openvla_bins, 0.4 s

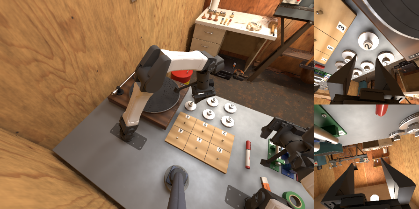R 511 126 565, 39 -38 84, -90 -34 26, 75. L 210 -33 719, 26 59 77, -3 -79 61, 53. Camera 1456, 0 -59 -81

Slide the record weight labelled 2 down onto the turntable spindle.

128 128 128 128 128 128 255 130 129 130 129 129 128 180
